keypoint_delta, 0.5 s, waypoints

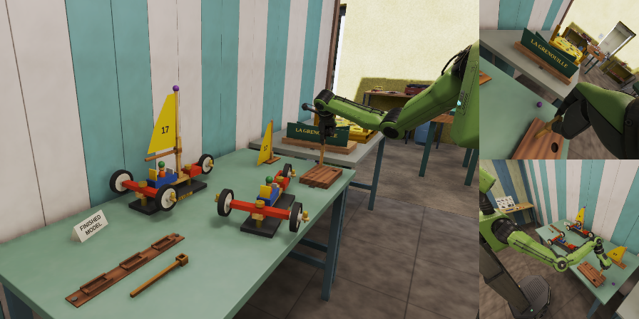R 387 343 1367, 0 100 0, 54 0 84, 0, tips 16 36 124, 18 58 125, 6 44 66, -10 41 58. Base. Camera 493, 1 31 95, 100 -3 0

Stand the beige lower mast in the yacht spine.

R490461496498501494501501502t502518493i502482493m500501497r500501498
